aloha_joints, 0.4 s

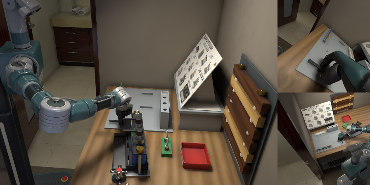R joints 84 64 -97 105 110 -49 -45, 488 -164 28, 1 0 -100, 26 97 1, 18, tips 15 30 124, 24 63 125, 6 62 125, -10 40 64, -21 39 57. Torso joints 655. Base. Camera 357 -1204 750, 18 86 -47, 98 -19 2
[1.473, 1.117, -1.691, 1.839, 1.913, -0.862, -0.778, 0.19, 0.015, 0.030, 0.124, 0.024, 0.063, 0.125, 0.006, 0.062, 0.125, -0.010, 0.040, 0.064, -0.021, 0.039, 0.057, 0.655, 0.000, 0.000, 0.000]

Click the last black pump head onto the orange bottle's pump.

[1.476, 1.117, -1.690, 1.839, 1.914, -0.866, -0.776, 0.03, 0.017, 0.048, 0.118, 0.023, 0.053, 0.122, 0.006, 0.055, 0.122, -0.010, 0.040, 0.059, -0.020, 0.040, 0.055, 0.655, 0.000, 0.000, 0.000]
